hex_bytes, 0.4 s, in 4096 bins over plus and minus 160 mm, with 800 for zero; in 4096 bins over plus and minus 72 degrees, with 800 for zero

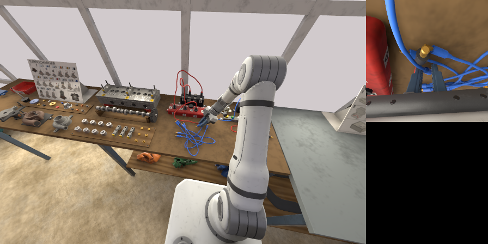R 125 651 530, -54 84 -9, 18 1 -98, 17. Base. Head 10 50. Camera 672, 0 77 64, 100 0 0

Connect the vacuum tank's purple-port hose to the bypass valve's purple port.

7DE7FE7B97F880C7F7FF3800800800800800
